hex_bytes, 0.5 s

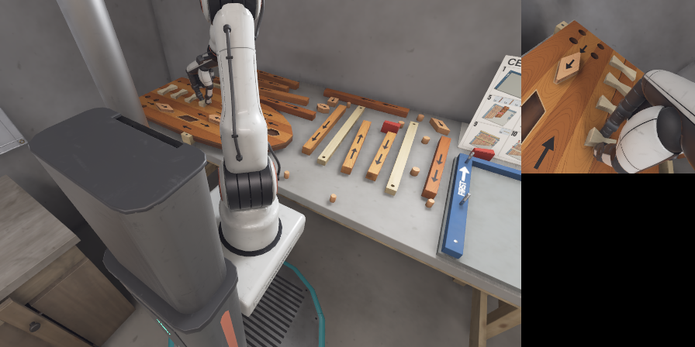R -232 489 961, 0 100 0, -81 0 59, 1, tips 21 50 177, 23 79 178, 9 64 89, -14 60 79, -31 60 72. Base. Camera 1409, -1 69 73, 100 1 0

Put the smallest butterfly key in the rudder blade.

80380081C800800800FFF8007B08197F784A820800800800800800800800800800800800800
